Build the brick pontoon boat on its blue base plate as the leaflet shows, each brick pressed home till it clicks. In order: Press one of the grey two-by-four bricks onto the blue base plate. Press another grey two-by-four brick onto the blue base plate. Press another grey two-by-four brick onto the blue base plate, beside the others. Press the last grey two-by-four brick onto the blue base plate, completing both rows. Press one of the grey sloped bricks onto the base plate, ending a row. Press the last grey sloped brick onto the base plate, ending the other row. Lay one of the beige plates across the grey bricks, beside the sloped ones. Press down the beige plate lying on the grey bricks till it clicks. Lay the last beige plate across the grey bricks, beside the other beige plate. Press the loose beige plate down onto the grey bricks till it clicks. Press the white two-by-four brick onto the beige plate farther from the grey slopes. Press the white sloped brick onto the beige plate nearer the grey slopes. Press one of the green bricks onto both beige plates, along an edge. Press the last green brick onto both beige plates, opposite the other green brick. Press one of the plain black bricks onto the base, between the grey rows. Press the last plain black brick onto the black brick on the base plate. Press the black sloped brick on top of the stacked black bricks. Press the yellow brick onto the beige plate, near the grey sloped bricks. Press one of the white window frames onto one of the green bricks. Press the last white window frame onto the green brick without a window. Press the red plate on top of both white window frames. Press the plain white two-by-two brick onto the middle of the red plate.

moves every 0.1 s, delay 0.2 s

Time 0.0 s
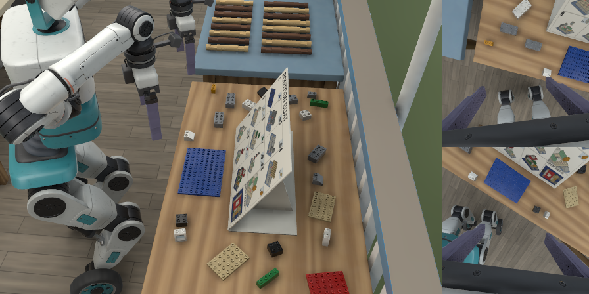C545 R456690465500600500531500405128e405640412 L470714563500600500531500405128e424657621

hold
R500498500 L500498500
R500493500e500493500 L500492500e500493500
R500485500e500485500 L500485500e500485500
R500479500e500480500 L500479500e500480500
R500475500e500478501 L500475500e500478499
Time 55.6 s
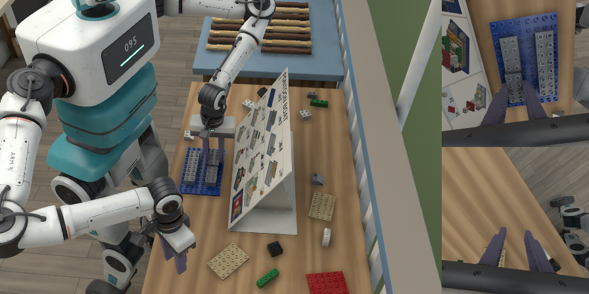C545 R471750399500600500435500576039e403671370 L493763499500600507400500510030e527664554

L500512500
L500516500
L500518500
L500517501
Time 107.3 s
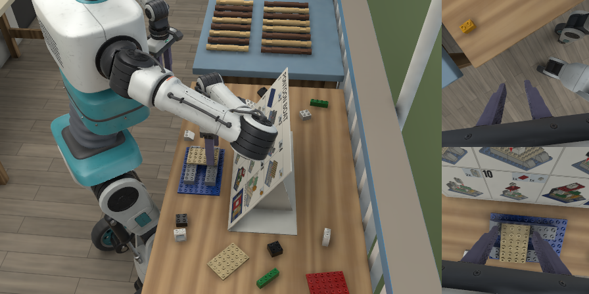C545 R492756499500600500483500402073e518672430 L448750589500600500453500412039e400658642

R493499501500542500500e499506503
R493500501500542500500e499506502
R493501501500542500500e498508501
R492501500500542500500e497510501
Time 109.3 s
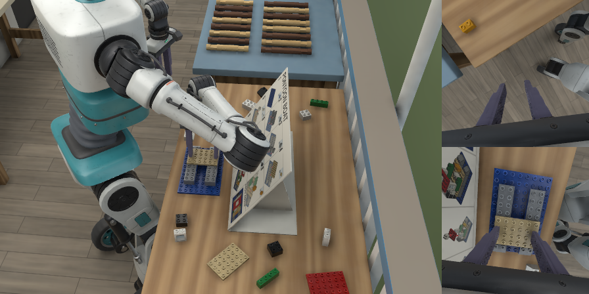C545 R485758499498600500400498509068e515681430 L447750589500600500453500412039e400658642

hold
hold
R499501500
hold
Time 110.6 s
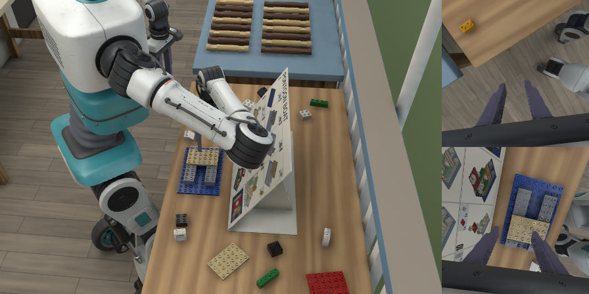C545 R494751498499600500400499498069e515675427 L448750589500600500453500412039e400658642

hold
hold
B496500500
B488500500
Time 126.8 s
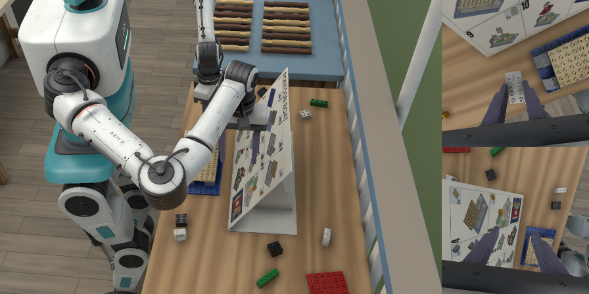C545 R511717455499600500400499508069e473665392 L489752528500600501466501406030e480663601

L493501449499492500500
L494502449499491500500
L495503450500491499500e505507452
L495504453500492499500e502504454
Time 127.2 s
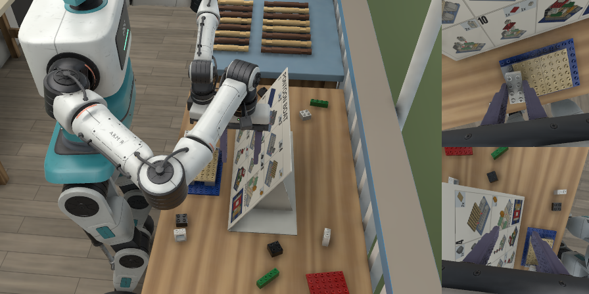C545 R512716454500600500400500508069e473664392 L486752505499600501479500402030e486668581

L496504456499493500500
L497505464499495500500
L498506473
L499505483
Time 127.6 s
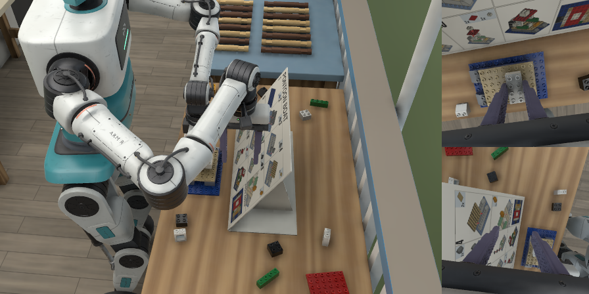C545 R512716454500600500400500508069e473664392 L484754485499600501491501400030e487671560

L499502493
hold
hold
hold
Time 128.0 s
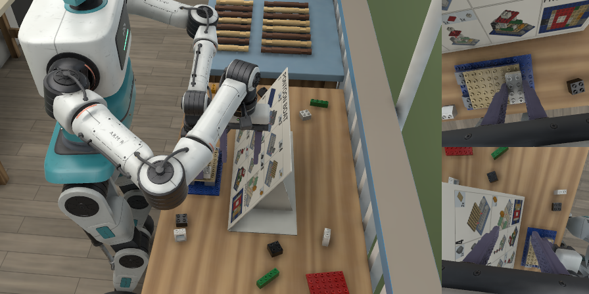C545 R512716454500600500400500508069e473664392 L483755479500600501492501400030e486673552

L499501501
L498503501
L498505501
L499507500
L500511500
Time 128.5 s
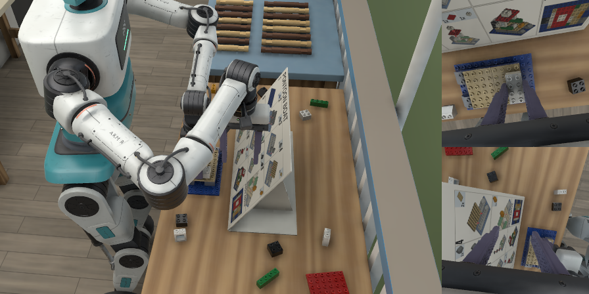C545 R512716454500600500400500508069e473664392 L483756479500600500491500400030e486673552

L500515500
L500516500
L500512500
L500507500
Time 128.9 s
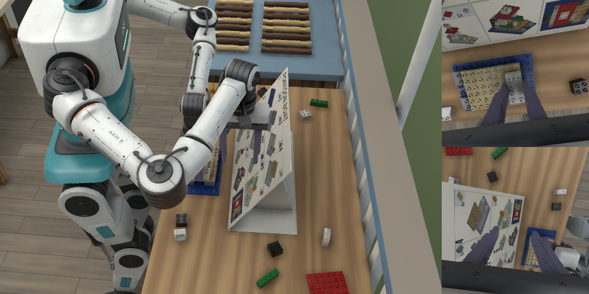C545 R511716455500600500400500508069e473664392 L482758479500600500491500400031e485674552

L500502500
L500501500
hold
hold
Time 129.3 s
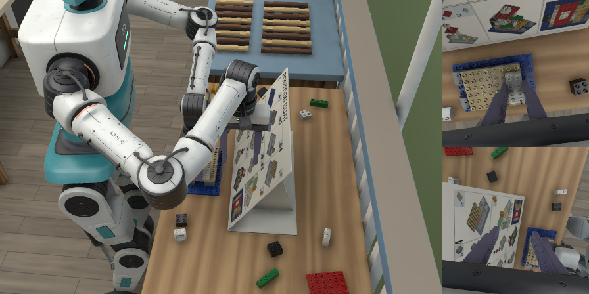C545 R512716454500600500400500508069e473665392 L482758479500600500491500400030e485675552

hold
L500501500499500500510
L500501500499500500509
L500501500500500500500
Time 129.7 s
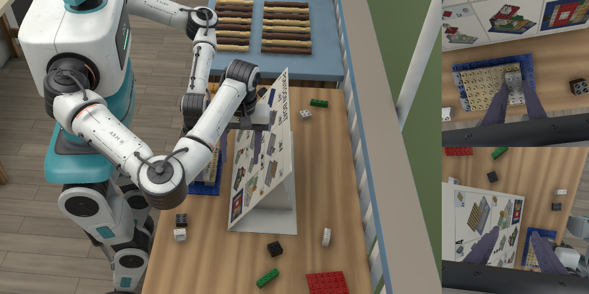C545 R512716454500600500400500508069e473664392 L482758479500600500491500400030e485675552

hold
L501498500
L500488500
L500476501e504486502
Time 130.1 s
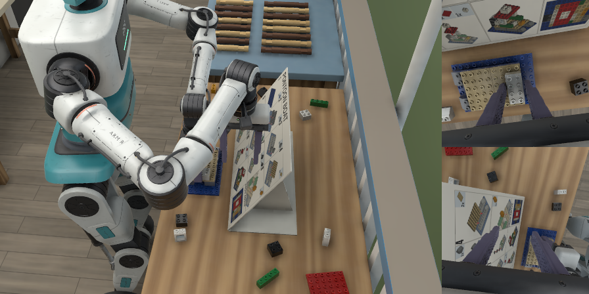C545 R512716454500600500400500508069e473664392 L482758479500600500491500400039e485675553

L501467505e506480507
L502462510e506479512
L505462520e506478522
R499501501500499500497 L507464531
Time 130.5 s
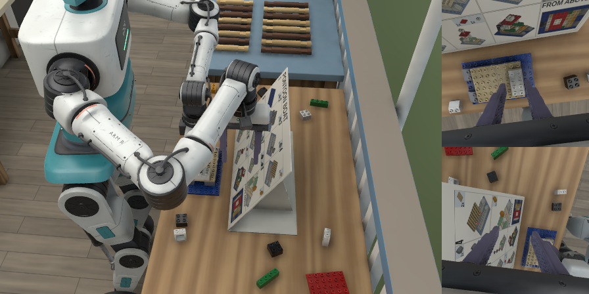C545 R512716454500600500400500508069e473664392 L483747481500600500491500400039e487669554

R491504507500498500500 L509470540
R482508514500495500500 L510476544
R474512523500487500500 L510482547
R469513532500479500490 L510485548
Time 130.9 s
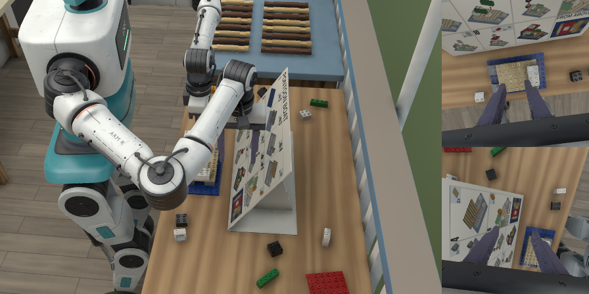C545 R509717456500600500400500506068e473665392 L486732495501600499491500400039e489660568

R470513538500476500500 L511487549
R472512541500475500494 L511489549e485491546
R474512542500475501500 L511491549e482490544
R476512543500475501500 L511491549
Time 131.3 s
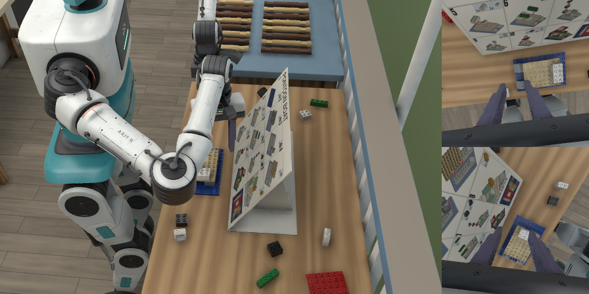C545 R496723471501600500403501475050e477669398 L491725517500600499491499400039e485657590

R478513545501475501500 L511491549
R480513545501475500500 L512491549
R481514544500475500500 L510491545
R482516545500475500500 L508491540
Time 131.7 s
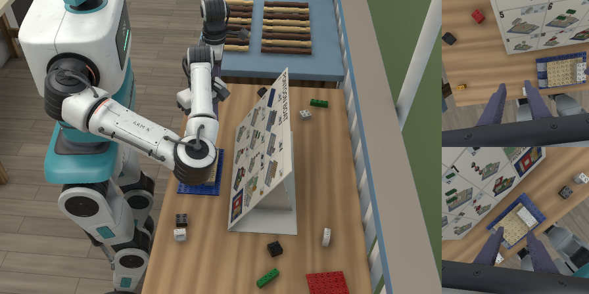C545 R486729491500600500420500440050e486673414 L496721539500600499491499400039e476653609

R483518545501475500500 L507491531
R484521543501475500500 L505492522
R485525541501475500500 L503496511
R487528539501476500500
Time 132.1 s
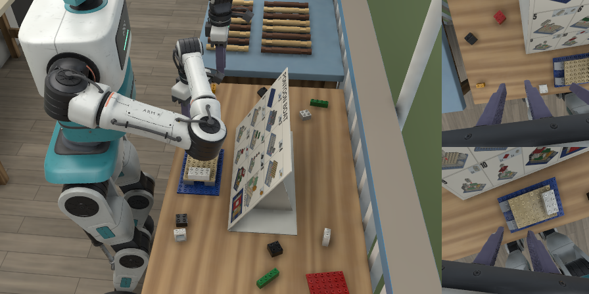C545 R478736511500600499450499414050e491676435 L499717555500600499491499400039e465652621

R490531531501478500500 L500500500
R492532523501481500500 L500500500
R495528514501488500500
R498522507501495500500
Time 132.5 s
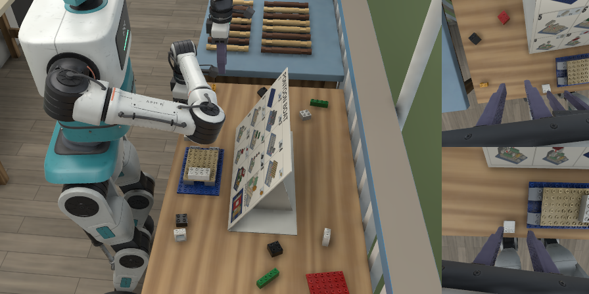C545 R473749526500600499483499401050e490681452 L500716556500600500491500400039e464652623

R499512503501498500500
R500503501
hold
hold
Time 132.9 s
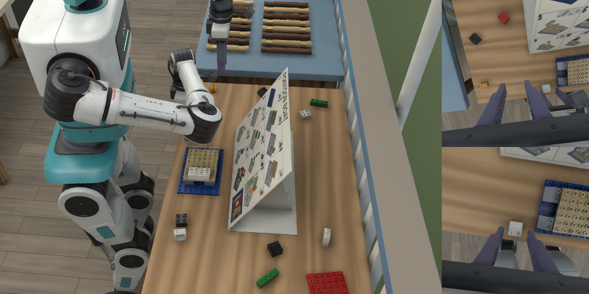C545 R472757529500600500492500400050e488684456 L500716556500600500491500400039e464652623

R501511500
R501521500
R500520500
R500514500
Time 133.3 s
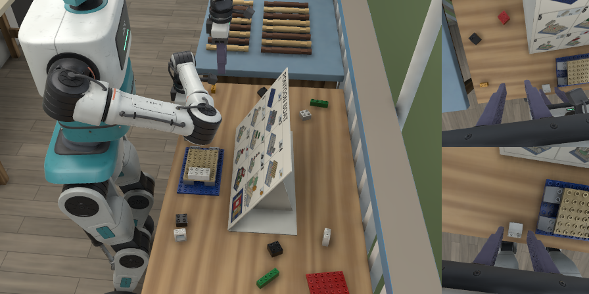C545 R472760529500600500491500400050e487685456 L500716556500600500491500400039e464652623

R500508500
R500504500
R500502500
hold
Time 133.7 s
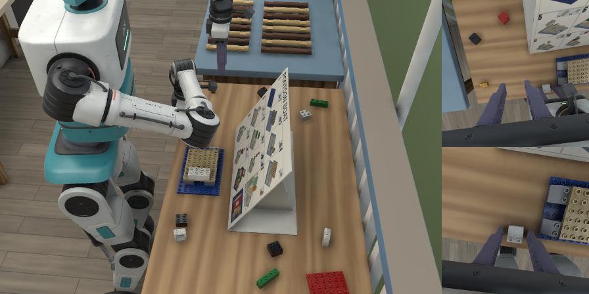C545 R472766529500600500491500400050e486688456 L500716556500600500491500400039e464652623

hold
R500500500500500500460
R500500500500500500460
R500500500500500500460
R500500500500500500463
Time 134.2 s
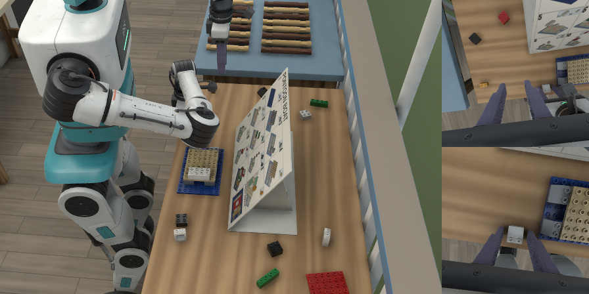C545 R472766529500600500491500400048e486688456 L500716556500600500491500400039e464652623

hold
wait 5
R500494500 L501501512500499500500
R500488500500502500500 L502503526500498500496e483499514
R500485501500512500500 L503505538500496500500e475500520
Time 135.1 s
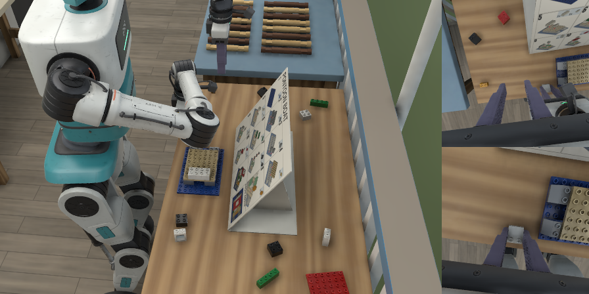C545 R472766529500600500491500400030e486688456 L500716557500600500492500400039e464652623

R500484501500523500500e501498500 L503505546500495500495e470502522
R499484501500529500500e499504500 L503506550500494500500e468502521
R499484502500531500500 L504506551500494500500
R499485503499531500500 L504505552501494500500
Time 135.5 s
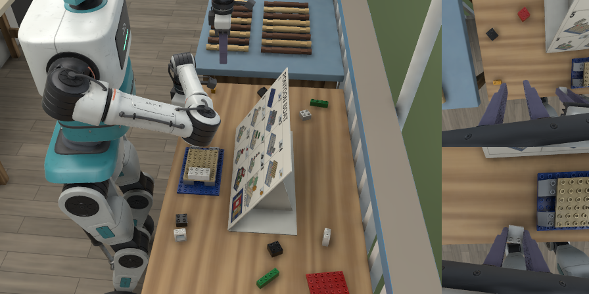C545 R472759529500600500468500405030e487686456 L501719575500600500498500400034e454652631

R499485504499531500500 L503506552501493500500
R498486504500532500500 L503506551500493500500
R498486505500532500500 L504506550500494500500
R498486505500529500500 L504505546501494500500
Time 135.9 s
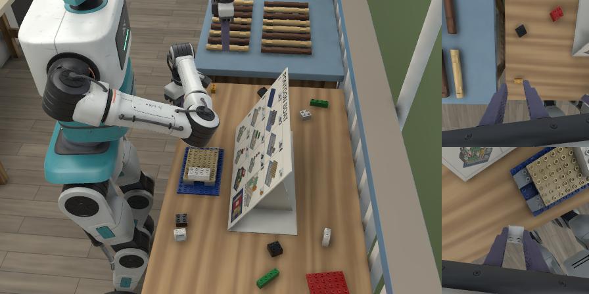C545 R471752531500600500427500431030e486688457 L502721598500600499508499400034e440654637

R498487504500524500500 L503505541501495500500
R499492502500514500500 L502504533501497500500
L502503524501498500500
L501501513
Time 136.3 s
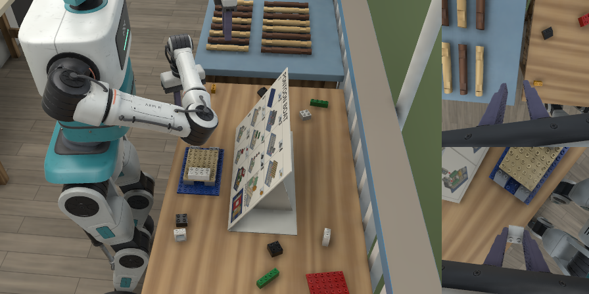C545 R470746532500600500406500465030e485689459 L504723617500600499516499401034e433655640

hold
R500500500 L500500500
hold
hold
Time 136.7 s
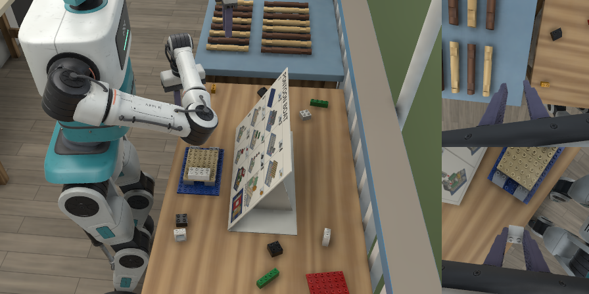C545 R470746532500600500406500467030e485689460 L504724622500600500517500402034e432655640

B500500492
L500500500 B500500477
L501500499 B500500461
B500500448
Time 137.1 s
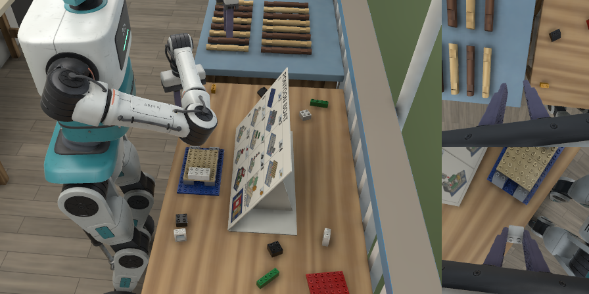C545 R471746531500600500405500468030e484689459 L506724620500600500516500401034e433655640

R500500499 L501500499 B500500439
B500500433
B500500432
L500500499 B500500435
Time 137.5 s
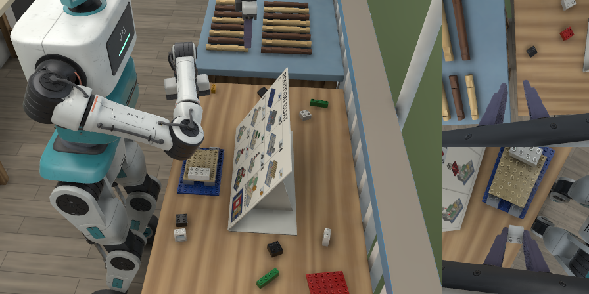C545 R474746519500600500401500484030e477689447 L525724601500600500499500400034e453655634

R500500500 B500500442
B500500452
L500500501 B500500466
L500500502 B500500482
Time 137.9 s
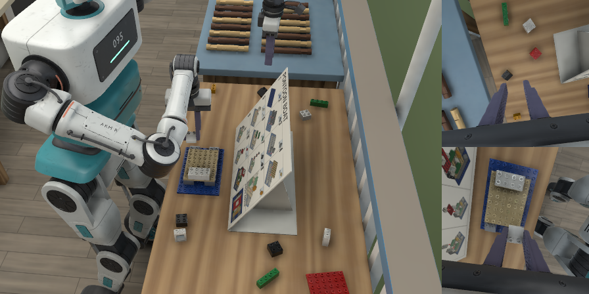C545 R476746505500600500400500504030e464689433 L541724575499600500480500402034e478655621

R500500501 L499500502 B504500495
L499500502 B516500501
B529500501
L503502499500500500500 B534500500
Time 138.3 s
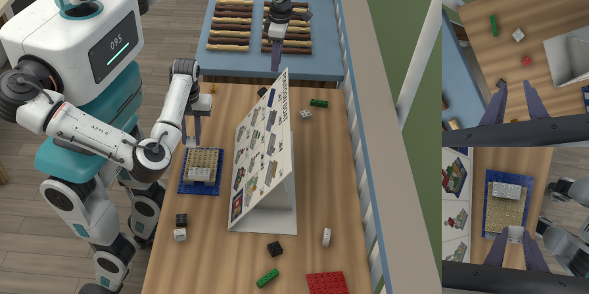C545 R477746501500600500400500508030e459689429 L545724569500600500475500403034e486655615

B527500500
B512500500
L497498501
hold
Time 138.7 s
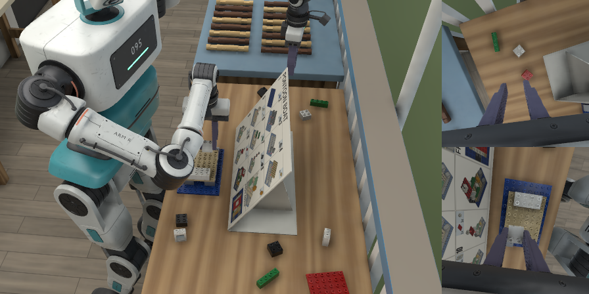C545 R489746496499600500400499508030e471689424 L557724564500600500475500403034e497655611

hold
hold
hold
hold
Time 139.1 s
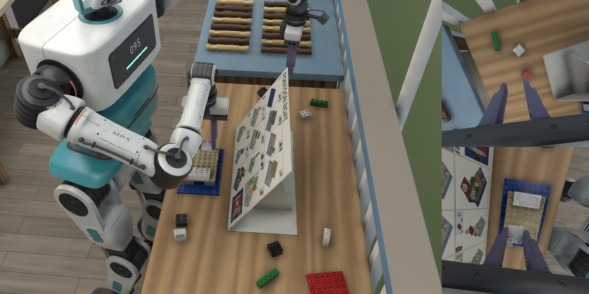C545 R488746497500600500400500508030e471689424 L556724564500600500475500403034e497655611

R499510497 L508507502
R498519495 L518515503
R498521495 L527520504
R499518498 L534522507
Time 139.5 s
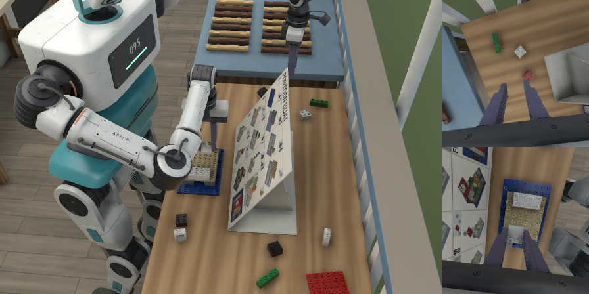C545 R488749496500600500400500508030e471689424 L559726565500600500475500403034e498655610

R500511499 L537525508
L538527507
L535531506
L530534505
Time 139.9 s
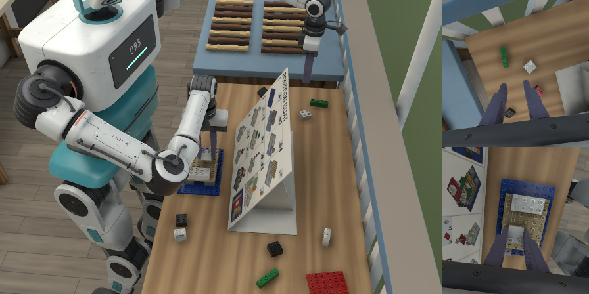C545 R488755495500600500400500508030e469692422 L574737568499600500475500403034e506658602

L523534505
L516533503
L509528502
L505520501
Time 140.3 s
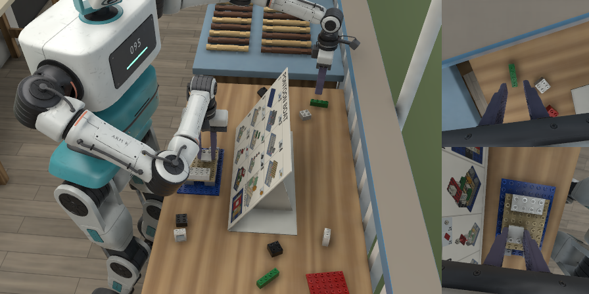C545 R488755495500600500400500508030e469692422 L585751570499600500475500403034e514665590

L503510500
hold
L500500500
hold
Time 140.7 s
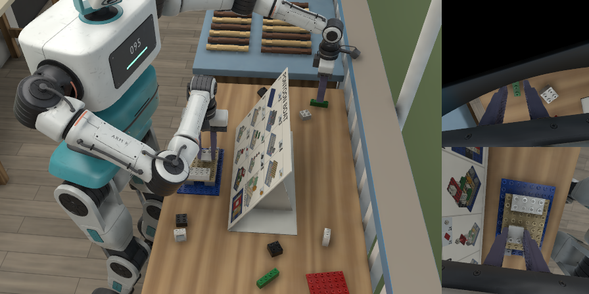C545 R488755495500600500400500508030e469692422 L587759570500600500475500403034e516670584

L500502500
R500502500 L500508500
R500504500 L500514499
R500505500 L499516500
